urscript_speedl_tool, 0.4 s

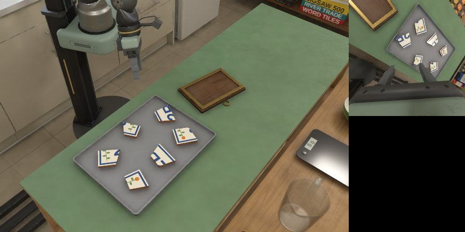R -104 692 804, 14 94 -32, 1 -32 -95, 66. Camera 864, 2 75 66, 100 -2 0

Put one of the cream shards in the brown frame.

speedl(in_tool([0.090, 0.022, 0.124, -0.03, 0.02, 1.44]), a=5)
rq_move(102)
